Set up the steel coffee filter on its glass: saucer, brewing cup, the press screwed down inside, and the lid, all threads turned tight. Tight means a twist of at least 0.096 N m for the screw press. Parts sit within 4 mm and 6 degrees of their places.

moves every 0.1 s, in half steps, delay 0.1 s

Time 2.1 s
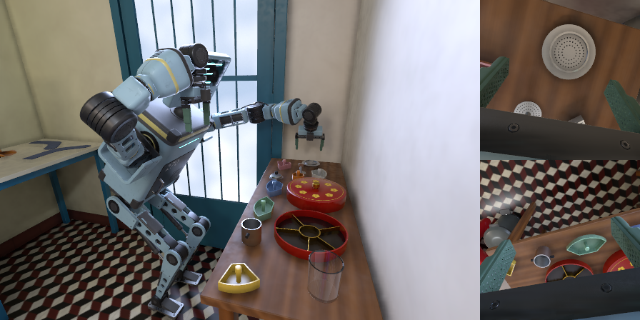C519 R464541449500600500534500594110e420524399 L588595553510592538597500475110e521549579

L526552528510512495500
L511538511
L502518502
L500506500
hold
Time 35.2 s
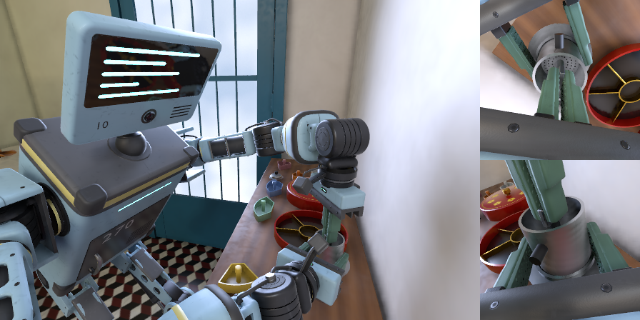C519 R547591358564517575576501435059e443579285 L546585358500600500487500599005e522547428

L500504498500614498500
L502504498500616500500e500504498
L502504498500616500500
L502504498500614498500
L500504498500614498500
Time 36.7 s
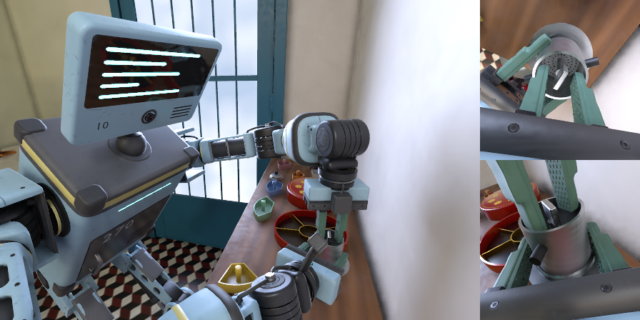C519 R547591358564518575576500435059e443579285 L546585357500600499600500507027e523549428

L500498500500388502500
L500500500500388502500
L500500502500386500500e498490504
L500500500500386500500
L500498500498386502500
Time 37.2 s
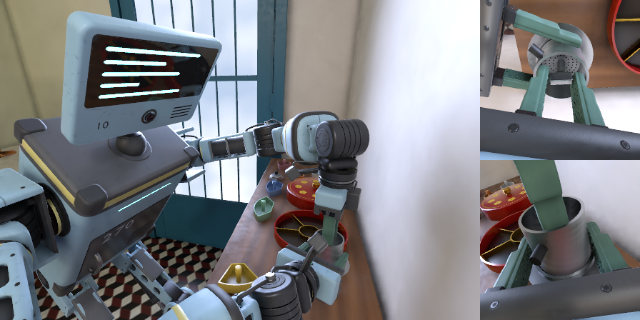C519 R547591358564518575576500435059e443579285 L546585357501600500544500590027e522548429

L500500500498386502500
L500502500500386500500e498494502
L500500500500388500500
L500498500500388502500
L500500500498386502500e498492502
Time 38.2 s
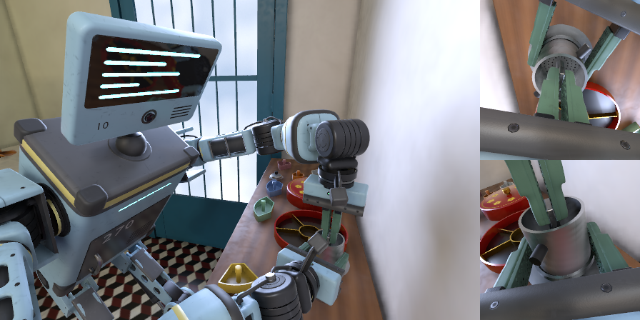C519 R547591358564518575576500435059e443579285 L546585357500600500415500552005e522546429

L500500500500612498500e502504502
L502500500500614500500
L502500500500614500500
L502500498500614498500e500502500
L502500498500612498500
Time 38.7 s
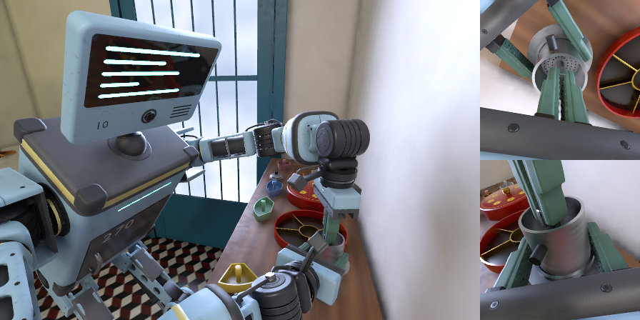C519 R547591358564518575576500435059e443579285 L546585358500600500508500600005e522548429

L500500498498612498500
L500500498498614498500e502504502
L500500498500614498500
L500500498500612498500
L500500498498614498500e502500500
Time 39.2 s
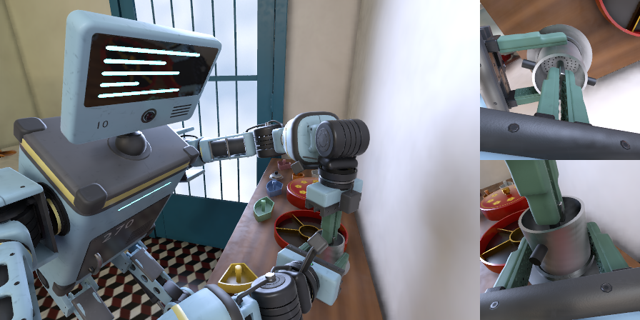C519 R547591358564518575576500435059e443579285 L546585358500600500585500553005e523548429

L500498498498614500500
L500498498498606500500
L500500498498568498500
hold
L500498498498504500500
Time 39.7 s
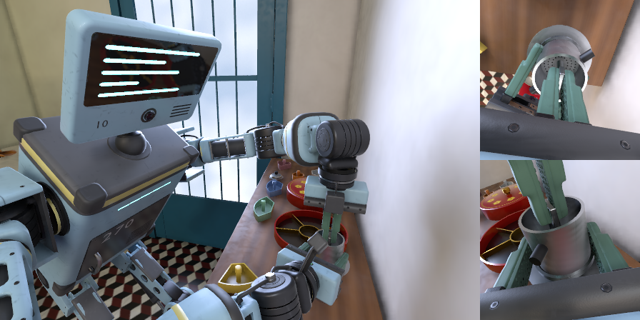C519 R547591358564518575576500435059e443579285 L546585358500600500593500464005e523549428

hold
hold
L500500498498476500522
L500500498498448500500e500494500
L500498498498418500500
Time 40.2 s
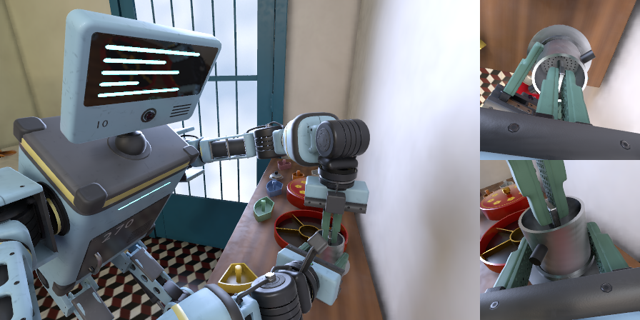C519 R547591358564518575576500435059e443579285 L546585358500600500597500474013e523550428

L500498500498398500500
L500500500500388502500e498496500
L500502500500386502500
L500500500500388502500
L500500500498388500500e500492502
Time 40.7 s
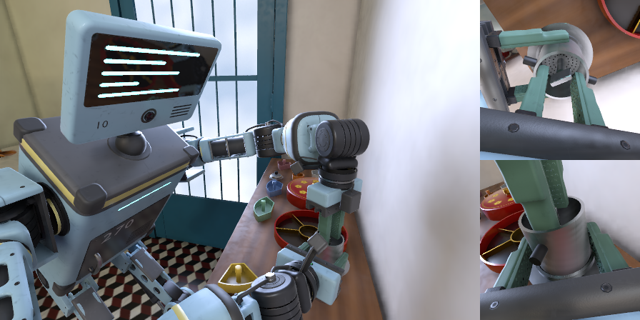C519 R547591358564518575576500435059e443579285 L546585357500600500577500564027e522548429

L500500500500388500500
L500500500500386502500
L500500500498386502500e500494500
L500500500498388500500
L500498500500386500500
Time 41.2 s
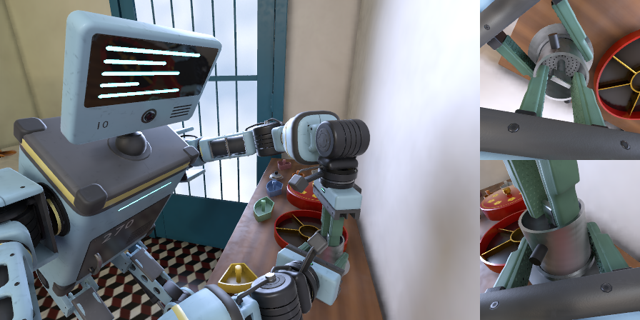C519 R547591358564518575576500435059e443579285 L546585357500600500483500599027e522547429

L500500500500386502500e498496498
L500502500500386502500
L500500500500400500473
L500500500500458500500
L500500500500524500500e498494504
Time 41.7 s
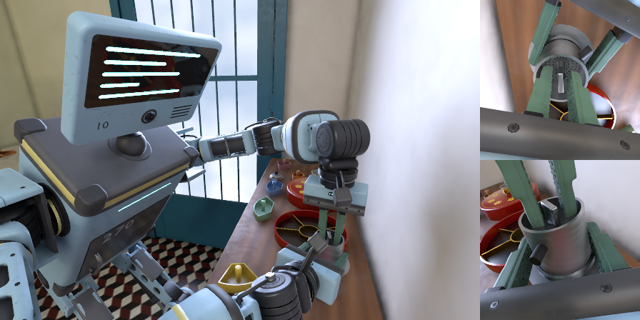C519 R547591358564518575576500435059e443579285 L546585357500600501410500544011e522546429

L500500500500574498500
L500500500500602498500
L502500500500612500500
L502500500500614500500e500502502
L502500500500614498500
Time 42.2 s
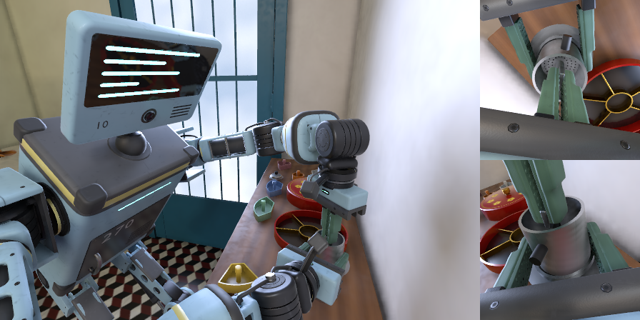C519 R547591358564518575576500435059e443579285 L546585357500600500457500590005e522547429

L502500500500614498500
L502500498500614498500
L502500498498612498500e502502500
L500500498498612498500
L500500498498614498500
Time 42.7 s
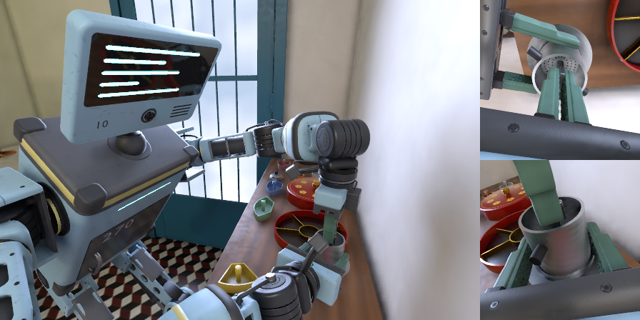C519 R547591358564518575576500435059e443579285 L546585358500600500565500576005e522548429

L502500498500614498500
Re502502500 L502500498500614498500e500500500
L500500498498614498500
L500500498498602500500
L500500498498544500500
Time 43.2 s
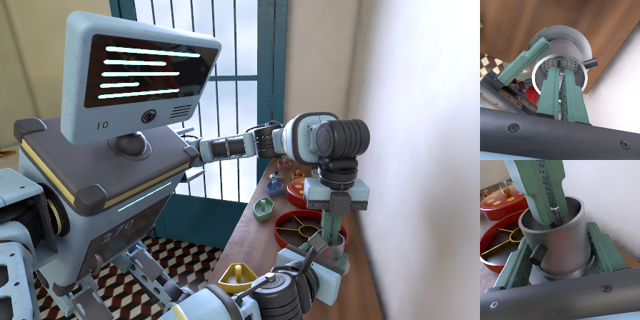C519 R547591358564518575576500435059e443579285 L546585358500600501599500483005e523549428

L500500496498476500522
L500500498498424500500e500494502
L500500498498398500500
L500498500498388500500
Re500502500 L500500500500388502500e500494502
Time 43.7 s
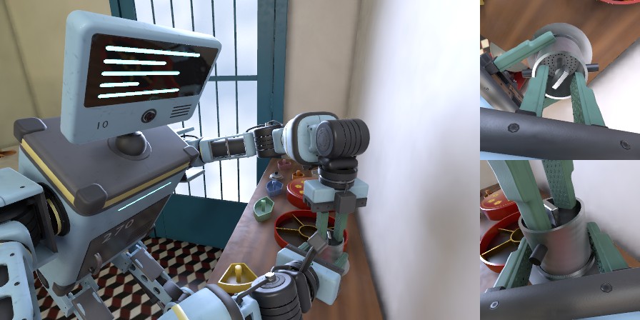C519 R547591358564518575576500435059e443579285 L546585357500600500599500517027e523549429

L500500500500386502500
L500500500500386500500
L500500500498386500500e500494504
L500500500498386500500
L500500500500386502500
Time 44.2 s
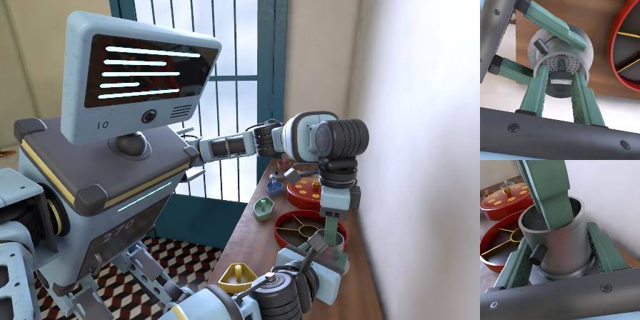C519 R547591358564518575576500435059e443579285 L546585357501600500525500597027e522548429

L500500500500388502500e498492496
L500500500498388502500
L500498500498386500500
L500500500500386502500
L498500500500398502473e498490498
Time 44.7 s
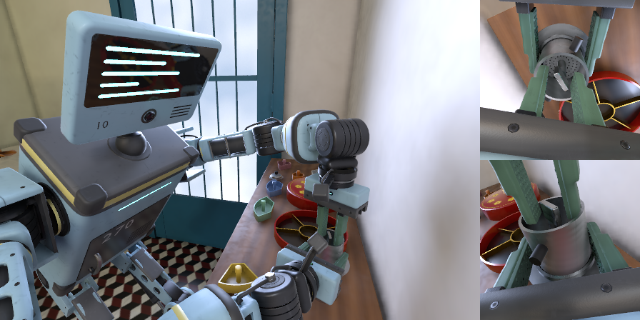C519 R547591358564518575576500435059e443579285 L546585357500600500436500577027e522546429

L498502500500458500500
L500500500500524498500
L502500500500574500500
L502500500500602500500
L502500500500612498500e502506500
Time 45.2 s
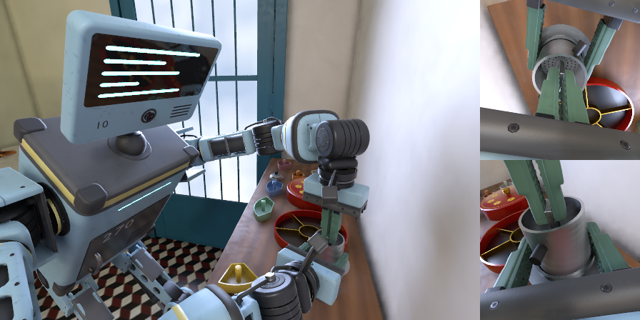C519 R547591358564518575576500435059e443579285 L546585357500600500424500565005e522546429

L500500500500614498500
L502500500500614498500e500502504
L502500500500612498500
L502500498500612498500
L502500498500614498500e500504500
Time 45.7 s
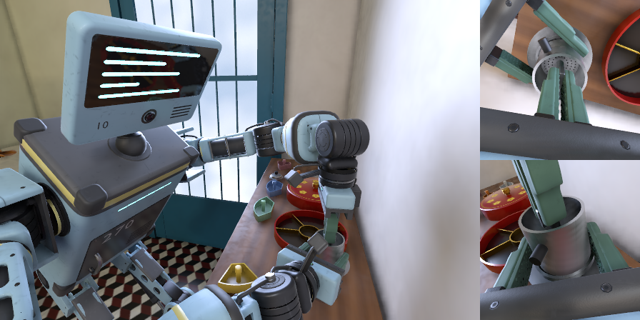C519 R547591358564518575576500435059e443579285 L546585358500600500528500596005e522547429

L502500498498614498500
L502500498498612498500
L500500498498612498500e500500504
L500500498498614498500
L500500498498614498500
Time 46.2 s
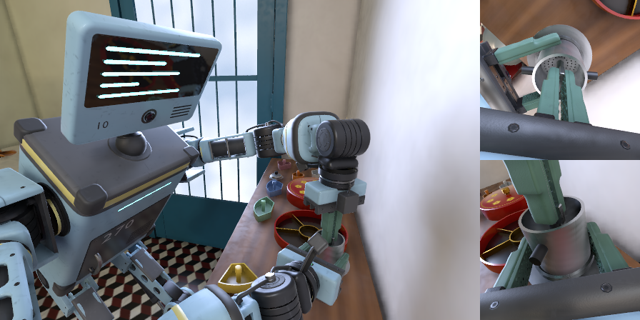C519 R547591358564518575576500435059e443579285 L546585358499600500594500534005e523548429

L500500498498606498500
L500500498498568498500
L500500498498526500500
hold
hold
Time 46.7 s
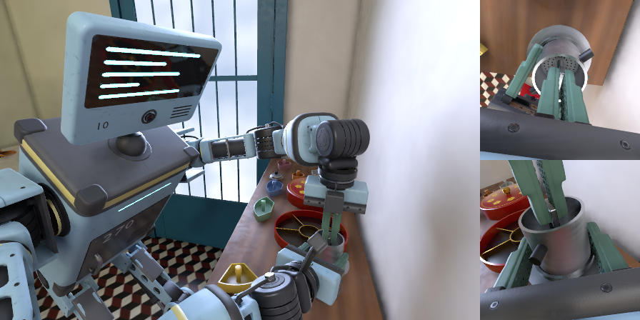C519 R547591358564518575576500435059e443579285 L546585358500600500593500463005e523550428

L500500496498476500522e498490502
L500500496498448500500
L500500498498418500500
L500500502500398502500
L500500502500390502500
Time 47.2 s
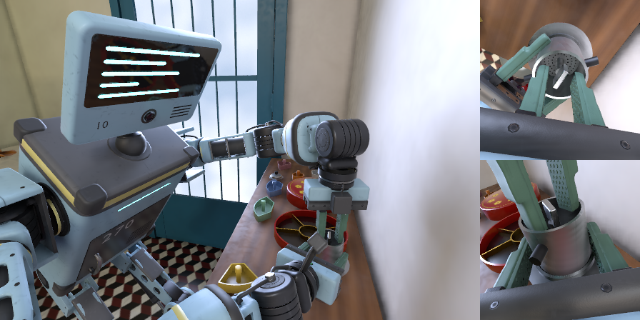C519 R547591358564518575576500435059e443579285 L546585357500600500600500497027e523549429

L500500500500388500500e498492502
L500500500498386500500
L500498500498386500500
L500500500498386502500
L500500500500386502500e498496500
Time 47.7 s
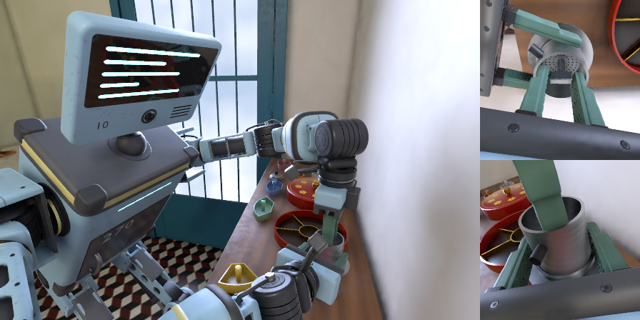C519 R547591358564518575576500435059e443579285 L546585357501600500545500590027e523548429

L500500500500386502500
L500500500500386500500e498490498
L500500500500388500500
L500498500498388500500
L500500500498386502500e498492504
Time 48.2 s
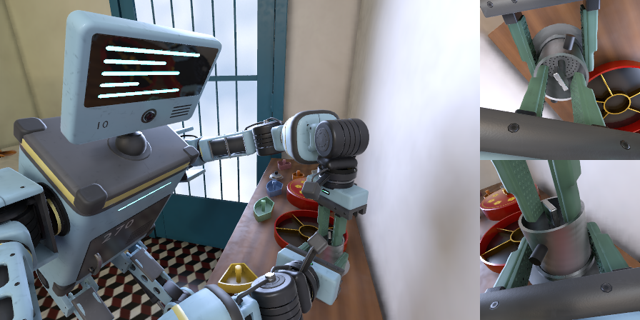C519 R547591358564518575576500435059e443579285 L546585357501600500445500583027e522546429

L500502500500398502473
L500500500500458500500
L500500500500524500500
L502500500500574500500
L502500500500602498500
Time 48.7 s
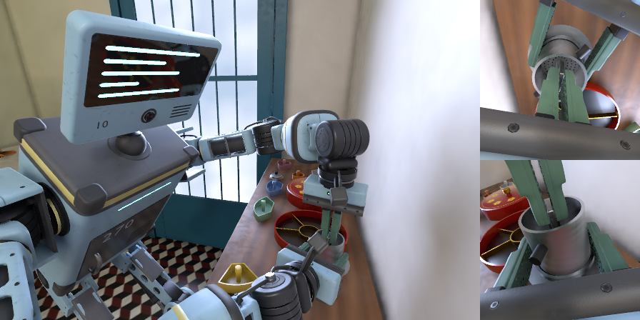C519 R547591358564518575576500435059e443579285 L546585357500600500415500552005e522546429

L500500500500612498500e502504500
L502500500500614498500
L502500500500614498500e500500504
L502500500500614498500
L502500500500614498500
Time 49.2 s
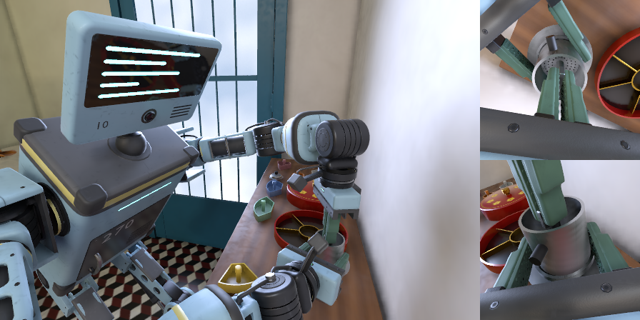C519 R547591358564518575576500435059e443579285 L546585358500600500497500600005e522547429

L502500498500612498500
L502500498498614498500e500500504
L502500498498614498500
L500500498498614498500
L500500498498614498500
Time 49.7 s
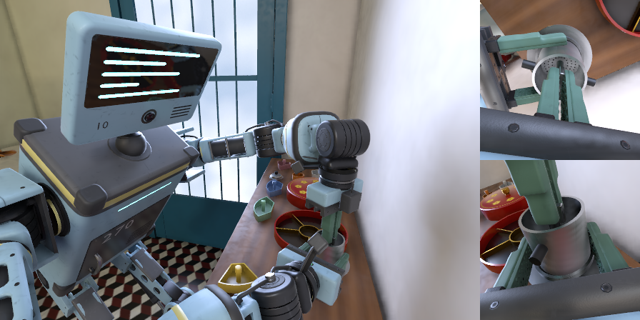C519 R547591358564518575576500435059e443579285 L546585358499600500590500544005e523548429

L500500498498614498500e502500498
L500500498498602498500
L500500496498544498500
L500500498498476500522
L500500498498426500500
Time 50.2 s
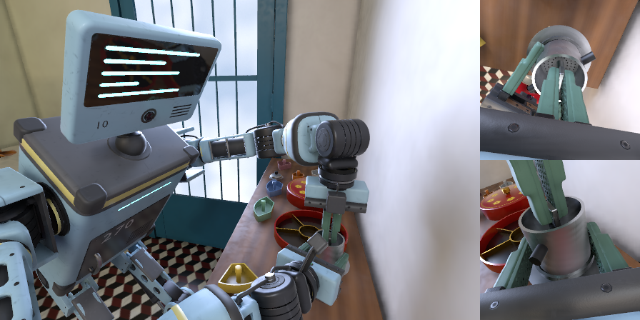C519 R547591358564518575576500435059e443579285 L546585358500600500597500475005e523549429

Re504500502 L500498498498398500500e500494502
L500500498498388500500
L500500500498386502500
L500500500498386502500e500496502
L500500500500386502500
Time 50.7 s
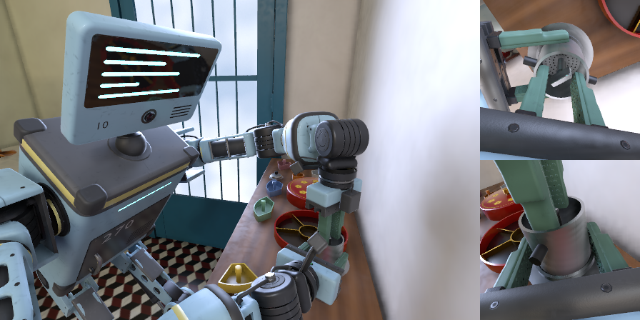C519 R547591358564518575576500435059e443579285 L546585357500600499577500564027e523549429

L500500500500386500500
L500500500500386500500e498490500
L500500500498388502500
L500498500498386502500
L500502500500386502500
